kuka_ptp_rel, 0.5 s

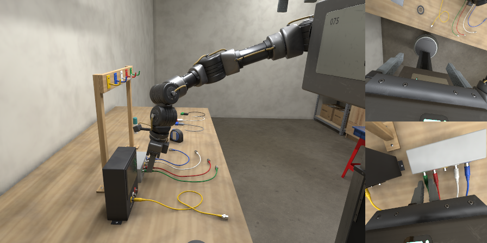R joints 70 15 -94 57 -60 -21 130, 653 -182 54, 25 -1 -97, -5 -100 0, 13. L joints 156 14 -101 120 -55 57 -152, 310 66 578, 0 0 -100, 0 -100 0, 110. Torso joints 852. Base. Camera 559 595 479, -3 -95 -30, -100 3 1

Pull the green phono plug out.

R: PTP_REL {A1 -1.00, A2 -1.23, A3 -0.45, A4 -3.62, A5 1.88, A6 0.93, A7 -2.29}
L: PTP_REL {A1 0.02, A2 0.03, A3 0.05, A4 0.06, A5 0.01, A6 0.01, A7 0.07}
